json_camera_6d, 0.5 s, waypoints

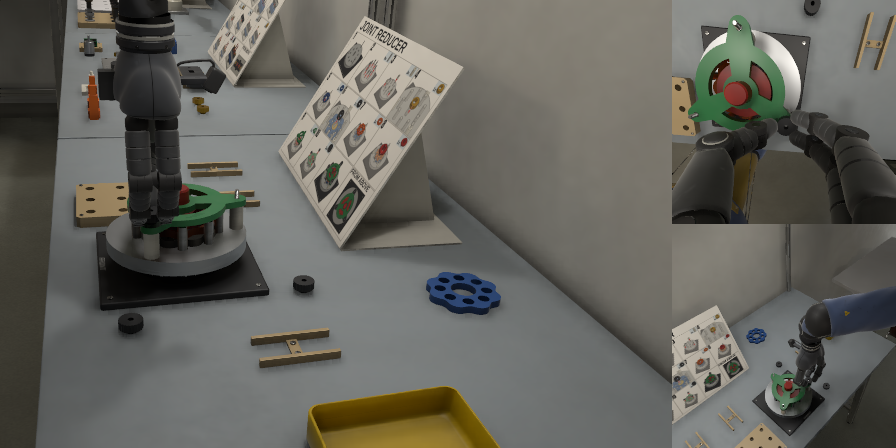R -215 -26 823, -8 91 41, 34 41 -84, 15, tips 0 -20 176, 15 18 178, -15 18 178. Base. Camera 450, 8 -91 -41
{"arm": {"position": [-0.215, -0.026, 0.823], "rotation": [0.937, -0.070, 0.341, 0.338, 0.415, -0.845], "gripper": 0.015, "thumb": [0.000, -0.020, 0.176], "index": [0.015, 0.018, 0.178], "middle": [-0.015, 0.018, 0.178]}, "base": [0.000, 0.000, 0.000]}

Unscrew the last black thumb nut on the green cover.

{"arm": {"position": [-0.217, -0.025, 0.822], "rotation": [0.423, -0.342, 0.839, 0.903, 0.240, -0.357], "gripper": 0.001, "thumb": [0.000, -0.016, 0.175], "index": [0.015, 0.015, 0.177], "middle": [-0.015, 0.016, 0.177]}, "base": [0.000, 0.000, 0.000]}
